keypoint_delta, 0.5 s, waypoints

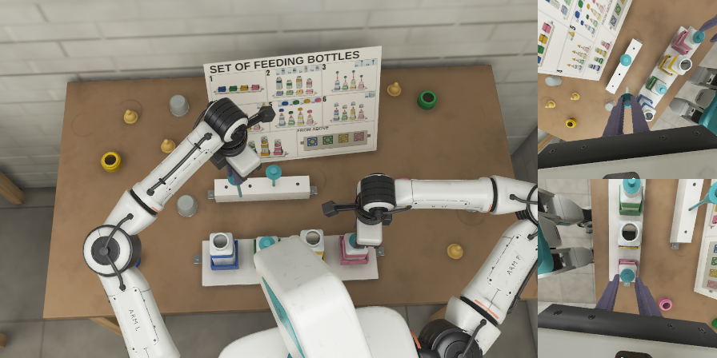R 185 1289 392, 0 100 0, 7 0 100, 36. L -88 1187 497, 0 100 1, 65 1 -76, 15. Base. Camera 1446, -1 93 38, 100 1 0

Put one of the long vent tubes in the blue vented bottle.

R500497500501500500501500500 L465444401496500502505501491 B500500500
